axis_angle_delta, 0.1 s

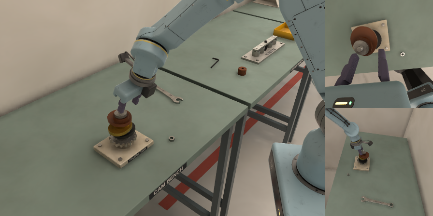R 593 -56 157, 31 -17 -93, -50 -86 -1, 45. Camera 394 638 639, 14 -80 -58, -99 -17 0

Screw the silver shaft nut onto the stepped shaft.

position: -4.7 -1.7 -2.3; rotation: 0.53 0.67 -0.51 7.8; gripper: 3.1
